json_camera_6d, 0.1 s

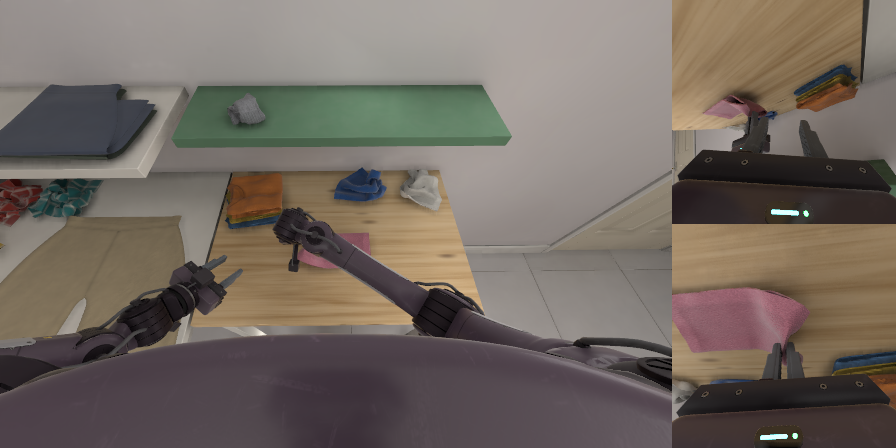R -89 49 762, 6 21 98, -100 4 5, 7. L -272 110 630, 35 -33 88, -77 -63 7, 44. Base. Head 0 58. Camera 746, 0 -53 -85
{"right": {"position": [-0.089, 0.049, 0.762], "rotation": [0.026, 0.977, -0.212, -0.998, 0.039, 0.054], "gripper": 0.007}, "left": {"position": [-0.272, 0.110, 0.630], "rotation": [-0.536, 0.701, 0.470, -0.770, -0.634, 0.068], "gripper": 0.044}, "base": [0.000, 0.000, 0.000], "head": [-0.001, 1.013]}

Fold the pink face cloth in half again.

{"right": {"position": [-0.070, 0.039, 0.748], "rotation": [0.009, 0.977, -0.212, -0.999, 0.018, 0.038], "gripper": 0.004}, "left": {"position": [-0.272, 0.110, 0.630], "rotation": [-0.536, 0.701, 0.470, -0.771, -0.634, 0.067], "gripper": 0.044}, "base": [0.000, 0.000, 0.000], "head": [-0.002, 1.013]}
